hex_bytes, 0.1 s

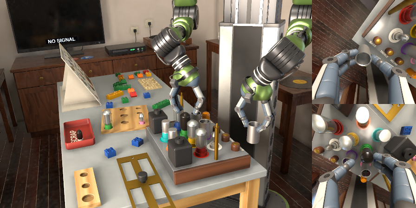R 81 415 959, 0 100 -1, -86 1 52, 43, tips 0 -30 146, 12 30 146, -12 30 147. L 277 431 849, 0 100 0, -78 0 62, 28, tips 0 23 145, 12 -22 146, -12 -22 146. Base. Camera 570, -2 38 93, 100 6 0

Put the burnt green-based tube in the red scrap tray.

8067FC84D800800800B4A80083F7FF8007D880E8007CF7FF800800800800800800E6C800800800800800800800800800800800800
